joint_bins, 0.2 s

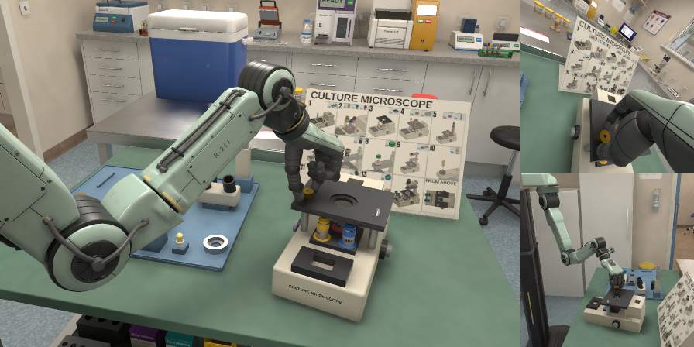R joints 51 23 101 -2 -86 2, 479 -480 169, 1 -2 -100, 58 -81 2, 16, tips 16 32 149, 24 79 150, 8 54 85, -14 50 75. Torso joints 743. Camera -233 -367 561, 89 -2 -45, -1 -100 3

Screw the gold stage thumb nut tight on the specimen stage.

128 128 128 128 128 128 12 119 134 128 136 123 128 128 128 128 128 128 128 128
